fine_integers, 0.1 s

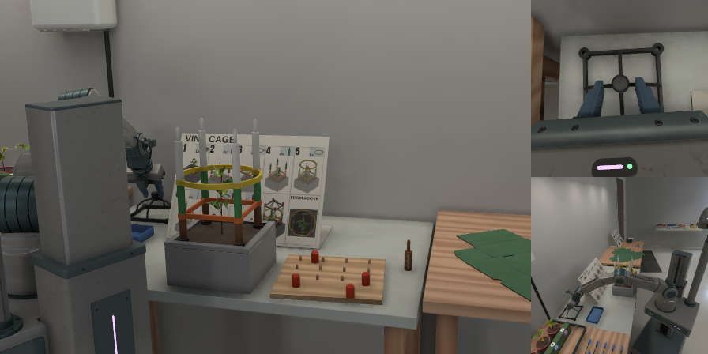R 533 -646 813, 29 -49 -82, -86 -51 0, 42. Base. Camera -1140 581 1367, 67 -70 -24, -73 -69 -3
53315,-64612,81347,23874,-13672,7428,4238,0,0,0

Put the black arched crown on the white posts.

53331,-64499,81304,23876,-13670,7426,238,0,0,-2
